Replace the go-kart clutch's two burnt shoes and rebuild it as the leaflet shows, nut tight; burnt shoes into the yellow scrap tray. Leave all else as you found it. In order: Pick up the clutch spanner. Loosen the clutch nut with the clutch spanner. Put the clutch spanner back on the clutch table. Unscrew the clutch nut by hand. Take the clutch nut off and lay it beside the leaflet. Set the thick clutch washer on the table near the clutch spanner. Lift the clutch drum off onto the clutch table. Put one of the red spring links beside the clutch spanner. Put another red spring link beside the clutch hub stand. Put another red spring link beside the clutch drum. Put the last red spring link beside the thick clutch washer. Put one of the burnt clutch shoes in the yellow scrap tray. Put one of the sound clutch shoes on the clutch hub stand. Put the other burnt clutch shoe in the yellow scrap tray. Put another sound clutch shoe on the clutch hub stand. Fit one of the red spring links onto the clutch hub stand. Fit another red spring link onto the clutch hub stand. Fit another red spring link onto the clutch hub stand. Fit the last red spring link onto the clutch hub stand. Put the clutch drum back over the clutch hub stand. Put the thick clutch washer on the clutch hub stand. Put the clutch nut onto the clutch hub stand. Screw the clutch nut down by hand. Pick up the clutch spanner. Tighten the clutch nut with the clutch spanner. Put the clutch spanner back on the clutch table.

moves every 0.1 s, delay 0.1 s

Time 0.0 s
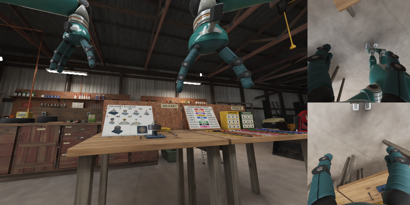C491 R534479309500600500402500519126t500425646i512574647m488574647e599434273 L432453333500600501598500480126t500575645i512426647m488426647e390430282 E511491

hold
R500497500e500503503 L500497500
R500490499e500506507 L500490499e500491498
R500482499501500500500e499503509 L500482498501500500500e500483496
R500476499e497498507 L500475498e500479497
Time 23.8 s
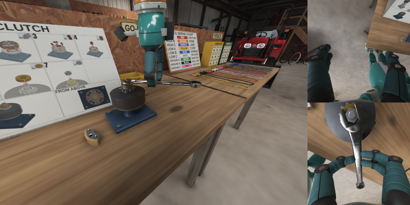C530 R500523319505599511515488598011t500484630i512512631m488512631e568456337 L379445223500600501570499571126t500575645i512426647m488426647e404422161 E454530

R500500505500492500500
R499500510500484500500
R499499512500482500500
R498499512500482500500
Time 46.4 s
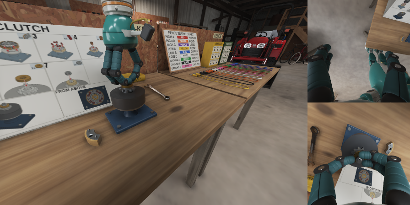C530 R482524320500600501474501404011t500483630i512508628m488514631e555462338 L379446223500600501570499571126t500575645i512426647m488426647e405422161 E454530

R501499500499443500500
R501499500500444500500i500499500e500499500
R501500500500444500500m500492495
R501499501499444499500
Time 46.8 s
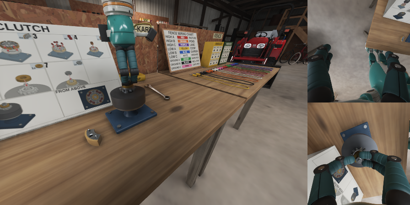C530 R482524321500600501554501416011t500483630i512508628m488514631e555463338 L379446223500600501570499571126t500575645i512426647m488426647e404422161 E454530

R501499501499445499500m500493496
R500499501500446500500
R501499501500456500500i500501500e500498500
R501499502500468499500
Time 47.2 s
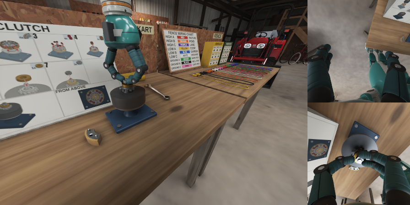C530 R481523321499600501598501481011t500483630i512508628m488513631e554463339 L379445223500600501570499571126t500575645i512426647m488426647e404422161 E454530

R501500502500483499500
R502500502500494500500
Ri500499500
hold
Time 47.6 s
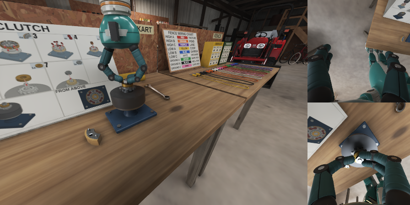C530 R481523321499600501600501502011t500483630i512508628m488513631e554463339 L379445223500600501570499571126t500575645i512426647m488426647e404422161 E454530

R500500500500500500500
hold
R501500501t500509496i500498500m500491495
hold
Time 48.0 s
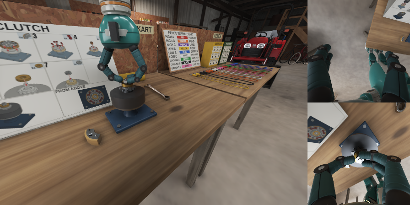C530 R480523321499600501600501502010t500483630i512507628m488513631e554463339 L379445223500600501570499571126t500575645i512426647m488426647e404422161 E454530

R500500500
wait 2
Rm500490495
Rm500491495
R501500501t500504498i500499500m500495498
R502500502t500499500i500501500m500499500
R503500502499504499500t500498500i500502500m500502500
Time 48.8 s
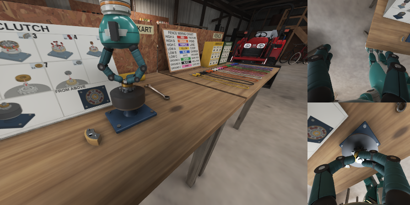C530 R480523321499600501600501502010t500483630i512507629m488514631e554463339 L379445223500600501570499571126t500575645i512426647m488426647e404422161 E454530

R503500502500510499500t500497500i500503500m500503500
R502500501500520499500t500497499i500505500m500505499
R502500500500530500500t500495499i500509501m500506500
R502499499500541500500t500498499i500509501m500504500
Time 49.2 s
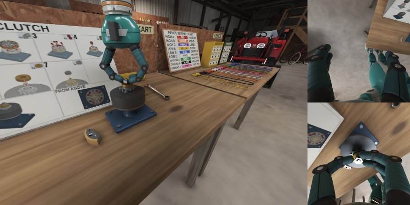C530 R481523321500600500598500480018t500479630i512511628m488517631e555463339 L379445223500600501570499571126t500575645i512426647m488426647e404422161 E454530

R502499498500549500500i500507502
R502500498500554500500t500501500e501497500
R501501498500556500500t500501500
R501500498501556501500t500501500
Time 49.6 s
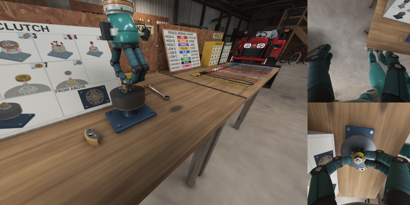C530 R482523321500600500558500419025t500478630i512519630m488520631e555463339 L379445223500600501570499571126t500575645i512426647m488426647e404422161 E454530

R501500497501555500500
R500500497500555500500e499497500
R499500497500556500500
R499499498500556500500
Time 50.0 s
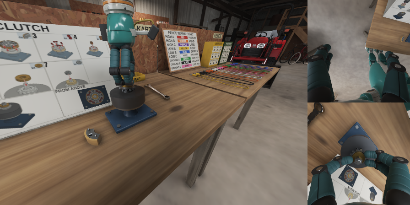C530 R483523320500600500478500402024t500479630i512519631m488520631e555462339 L379445223500600501570499571126t500575645i512426647m488426647e404422161 E454530

R498500498500555501500
R498500498500555501500
R498500498500555500500e497497500
R497500499500556500500
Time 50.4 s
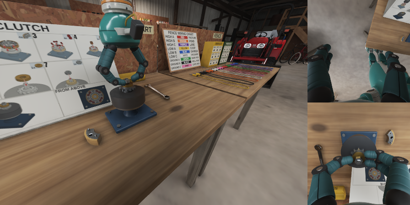C530 R482523318500600500413500451024t500479630i512519631m488520631e554462339 L379445223500600501570499571126t500575645i512426647m488426647e404422161 E454530

R497500500500556500500
R497500500500555500500
R498500501500555500500
R498500501501555500500e498497499
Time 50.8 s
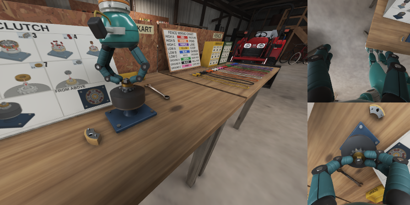C530 R480523318500600499405500532024t500479630i512519631m488520631e553462339 L379445223500600501570499571126t500575645i512426647m488426647e404422161 E454530

R498500502501556500500
R498500502500555500500
R499501502500556500500
R499500503501556501500e501497500
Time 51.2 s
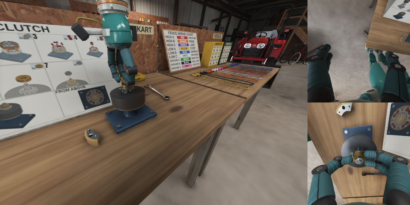C530 R480524319500600499461501592024t500479630i512519631m488520631e552462339 L379446223500600501570499571126t500575645i512426647m488426647e404422161 E454530

R500500503501555501500
R500499502500548500500
R500499502500536500500
R500500501500522500500
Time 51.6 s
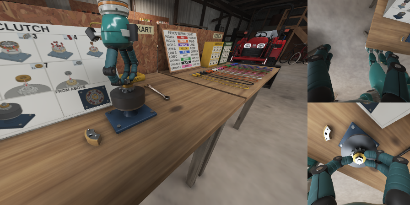C530 R480523320500600500535500594024t500479630i512519631m488520631e552461338 L379445223500600501570499571126t500575645i512426647m488426647e404422161 E454530

R500500500500510500500
R500500500
hold
Rt500501500i500499500m500499500
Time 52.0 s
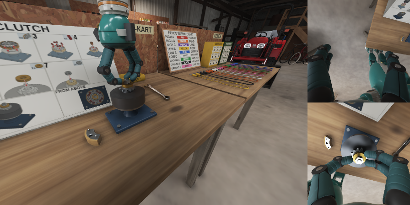C530 R480523321500600500548500588024t500479630i512519631m488520631e553461338 L379445223500600501570499571126t500575645i512426647m488426647e404422161 E454530

R500500500500504500500t500505500i500495500m500495500
R501500501500511500500
R501500501500516500500t500504500i500495500m500495500
R501500501500518500500t500503500i500495500m500495500
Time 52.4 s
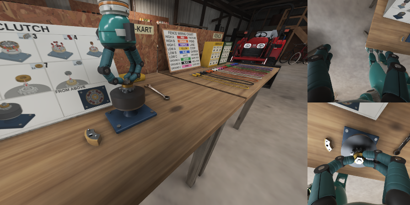C530 R480523321500600500560500580015t500483630i512515631m488516631e553461338 L379445223500600501570499571126t500575645i512426647m488426647e404422161 E454530

R500500501500518500500t500503500m500495500e501496500
R500500500500517500500t500499499i500500499m500499499
R500500500500513500500t500502497i500498498m500497497
Rt500504497i500497498m500495497
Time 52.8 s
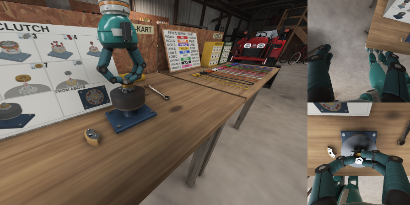C530 R480523321500600500578500563012t500484629i512512630m488514631e553460338 L379445223500600501570499571126t500575645i512426647m488426647e404422161 E454530

Rt500502499i500499499m500497498
R500500500500499500500t500503499i500498500m500495498
R500500500500495500500
R500500500500489500500
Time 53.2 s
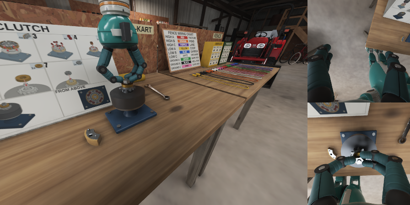C530 R480523321500600500577500564009t500485628i512510629m488514631e553460338 L379445223500600501570499571126t500575645i512426647m488426647e404422161 E454530

R499500499500478500500t500503499i500499500m500494498
R499500499500467500500i500499500
R499500498500457500500t500504499
R499500498500450500500
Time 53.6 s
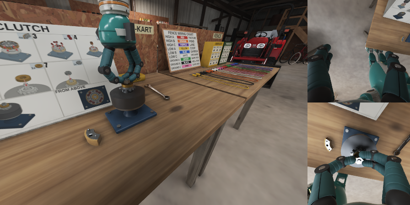C530 R480523321500600500539500592009t500485629i512508629m488514631e553461338 L379445223500600501570499571126t500575645i512426647m488426647e404422161 E454530

R499501497500446500500i500499500e498499500
R499501497500445500500t500504498m500493497
R500500497500445500500
R501500497499445500500t500505497i500499499
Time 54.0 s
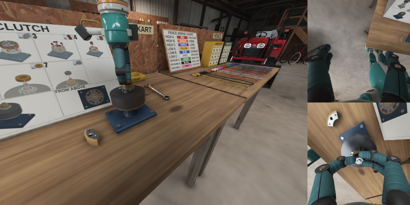C530 R480523319500600500459500591008t500485629i512508629m488514632e552461338 L379445223500600501570499571126t500575645i512426647m488426647e404422161 E454530

R501500498499445500500m500492496
R501501498500445500500t500505498
R502501498500445500500e500499500
R502500498500445499500t500504498m500493497
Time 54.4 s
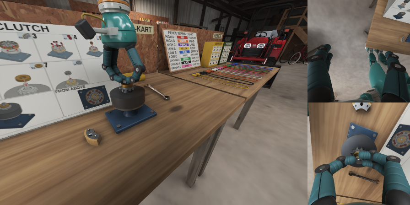C530 R481523319500600500405500531008t500485629i512507628m488514631e553462339 L379445223500600501570499571126t500575645i512426647m488426647e404422161 E454530

R502500499500445499500i500500501
R502501499500445500500
R503500500499445500500
R502500501499445499500m500494497e502498500
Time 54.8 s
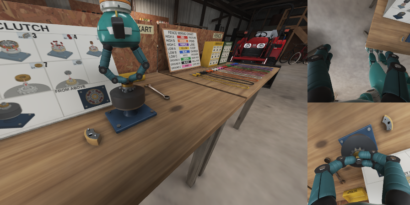C530 R482523319500600500413500451008t500485629i512507629m488514631e554462339 L379445223500600501570499571126t500575645i512426647m488426647e404422161 E454530

R502501501500445499500
R502501501500445500500t500504498i500501500
R501500502500445500500
R501500502500445500500
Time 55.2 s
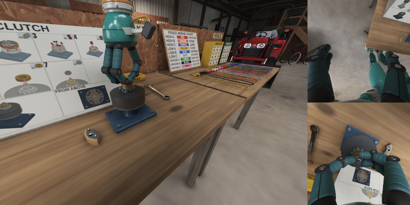C530 R482523320500600500478500402008t500485629i512508629m488514631e555462339 L379445223500600501570499571126t500575645i512426647m488426647e404422161 E454530

R500501502500445500500
R500501502500445499500e500499500
R499500502500445499500
R498500502499445500500
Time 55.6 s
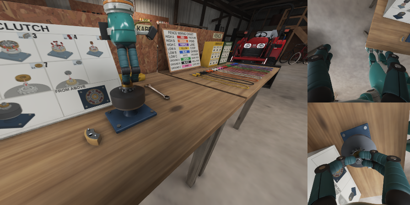C530 R482523321500600501557500418009t500485629i512508629m488514631e555462339 L379445223500600501570499571126t500575645i512426647m488426647e404422161 E454530

R498501502499445500500i500499500
R498500501500445500500
R498500500500452500500e498498500
R498501500500463500500
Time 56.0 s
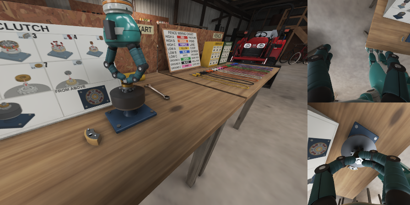C530 R481523321500600500599500483008t500485629i512507629m488514631e554463339 L379445223500600501570499571126t500575645i512426647m488426647e404422161 E454530

R499500500500478500500
R500500500500491500500
hold
hold
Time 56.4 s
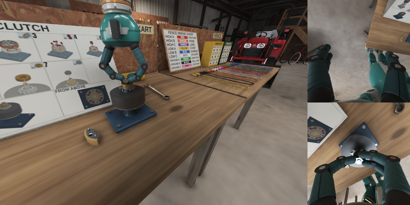C530 R481523321500600500600500503008t500485629i512507629m488514631e554463339 L379445223500600501570499571126t500575645i512426647m488426647e404422161 E454530

Rt500503499m500496498
R500500500501501500500t500501500m500499500
R500500500501506500500t500499500i500501500m500501500
R501501500500513500500t500497500i500503500m500503500
R501501500500524500500t500496500i500504500m500504500
R502501500500535500500t500495500i500506500m500505499
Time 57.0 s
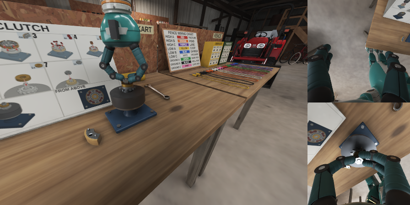C530 R481523321500600500599500489012t500483629i512509629m488516632e554463339 L379445223500600501570499571126t500575645i512426647m488426647e404422161 E454530

R502500499500545500500t500496500i500509501
R502500498500552500500i500508501e502497500
R502500498500555500500t500499500i500506501
R501500498500556500500
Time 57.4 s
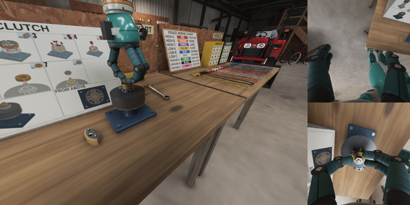C530 R482523321500600500568500427023t500479629i512518630m488520631e555462339 L379445223500600501570499571126t500575645i512426647m488426647e404422161 E454530

R501500497500555500500
R501500497501555500500
R500500498501555500500e499497500
R499500497500555500500
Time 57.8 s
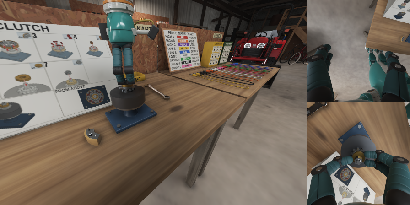C530 R483523320501600501491501400024t500479629i512520630m488520631e555462339 L379445223500600501570499571126t500575645i512426647m488426647e404422161 E454530

R499500497500556501500
R498500498500556501500
R498500499500556500500e497497500
R497500499500555500500
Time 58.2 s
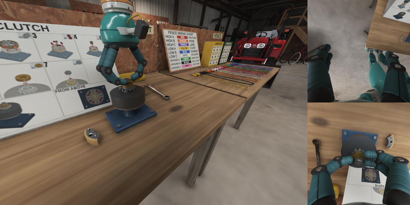C530 R482523319500600500420500440024t500479629i512520630m488520631e554462339 L379445223500600501570499571126t500575645i512426647m488426647e404422161 E454530

R497500499500555500500
R497500500500555500500
R498500501500556500500
R498500501501555500500e498497499
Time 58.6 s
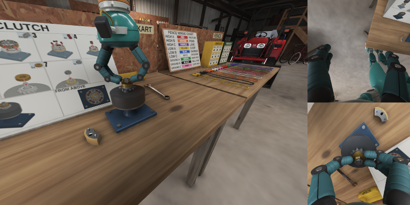C530 R481523319500600499402500519024t500479629i512520630m488520631e553462339 L379445223500600501570499571126t500575645i512426647m488426647e404422161 E454530

R498500501501556500500
R497500502500555501500
R498502502500555501500
R499500503500555500500
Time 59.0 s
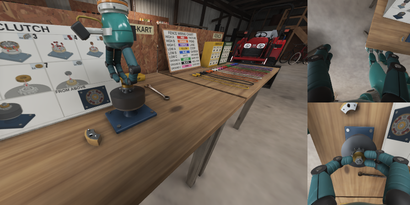C530 R480523319500600500449500586024t500479629i512520630m488520631e552462339 L379446223500600501570499571126t500575645i512426647m488426647e404422161 E454530

R500500503500555500500e500496500
R500500502500553500500
R500499501500544500500
R501499501500532500500
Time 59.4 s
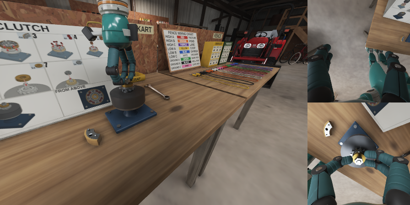C530 R479523320500600499527501596024t500479629i512520630m488520631e552461339 L379445223500600501570499571126t500575645i512426647m488426647e404422161 E454530

R501500501500517500500
hold
hold
Rt500506500i500496500m500496500
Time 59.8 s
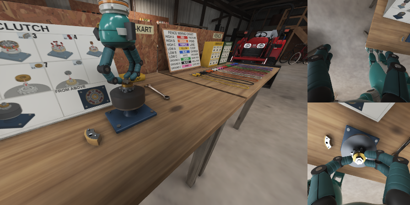C530 R480523321500600499547501588024t500479629i512520630m488520631e553461339 L379445223500600501570499571126t500575645i512426647m488426647e404422161 E454530

Rt500507500i500495500m500495500
Rm500495500
Rt500503500i500495500m500495500
Rt500499500i500495500m500495500
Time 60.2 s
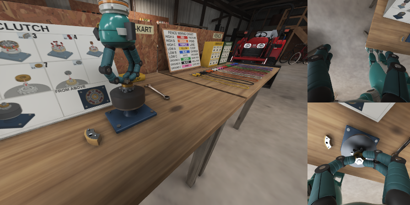C530 R480523321500600499547501588013t500485629i512515630m488515631e553461339 L379445223500600501570499571126t500575645i512426647m488426647e404422161 E454530

Rt500500498i500499499m500498498
Rt500504497i500498498m500496497
Rt500507496i500496497m500494496
R500500500501499500500
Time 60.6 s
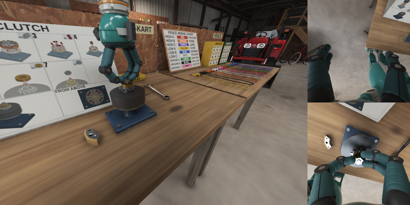C530 R480523321500600499547501588010t500485628i512511628m488514630e553461339 L379445223500600501570499571126t500575645i512426647m488426647e404422161 E454530

R499500500501493500500t500508497i500496499m500492497
R499500500500485500500t500505498i500499500m500493497
R499500500499474500500t500502499i500502502m500495498
R499500499500463500500t500503498i500502501m500494497
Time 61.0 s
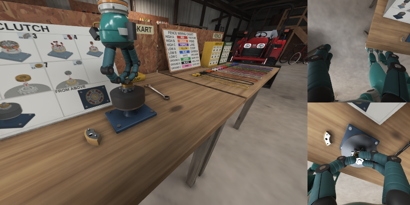C530 R480523320500600500526500597008t500486629i512508628m488515631e552461339 L379445223500600501570499571126t500575645i512426647m488426647e404422161 E454530

R499500498500454500500t500504498i500501501e499499500
R500500498500448500500t500505498i500499500m500493497
R500500498500446500500
R501500498500445500500t500506497i500498499m500492496
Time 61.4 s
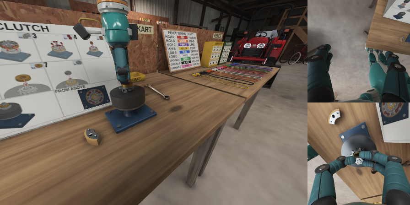C530 R480523319500600500453500588009t500486629i512509629m488514631e552461339 L379445223500600501570499571126t500575645i512426647m488426647e404422161 E454530

R501501498500445499500
R501501499500445499500t500507497i500498499m500491496e500498500
R502500499499445500500i500499500
R502500500499445500500
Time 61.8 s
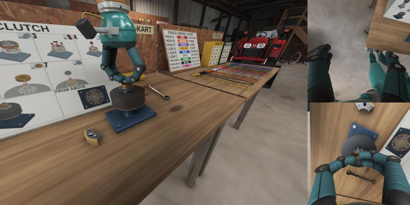C530 R481523319500600500403500524008t500486629i512507628m488514631e553461339 L379445223500600501570499571126t500575645i512426647m488426647e404422161 E454530

R502501500500445499500t500506497m500492496
R502501501500444500500i500501500
R502501501499445500500t500505498i500501501
R501501501500445500500m500493497e502498500
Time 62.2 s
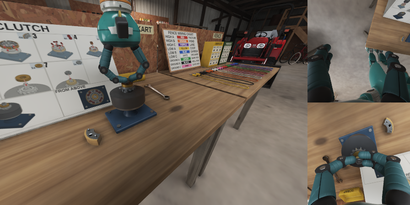C530 R482523319500600500417500444008t500486629i512507628m488514631e554462339 L379445223500600501570499571126t500575645i512426647m488426647e404422161 E454530

R501501502500446499500
R501501502500445499500
R500501502499445500500t500504498i500501500
R500501503499445500500
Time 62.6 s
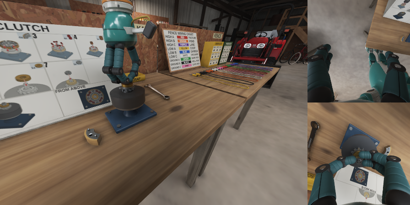C530 R482523320500600500485500401008t500486630i512508629m488514631e555462339 L379445223500600501570499571126t500575645i512426647m488426647e404422161 E454530

R499501502500445500500m500494497
R499501502500445500500e499499500
R498501502500445499500
R498500502500444499500
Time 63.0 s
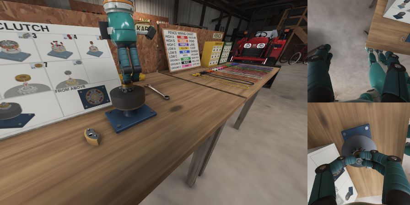C530 R482522321500600500563500422008t500486629i512509629m488514631e555462339 L379445223500600501570499571126t500575645i512426647m488426647e404422161 E454530

R498500501500444500500
R498500501500448500500t500505498i500499500m500493497
R498500500500457500500e498499500
R499500500500468500500
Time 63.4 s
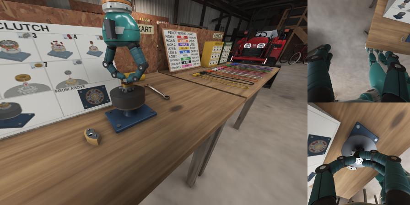C530 R481522322500600501599501488008t500486629i512508629m488514631e554463339 L379445223500600501570499571126t500575645i512426647m488426647e404422161 E454530

R500500500500483500500t500503498i500501500m500494497
Rt500502499i500502501m500495498
Rt500501500m500496498
Ri500502501
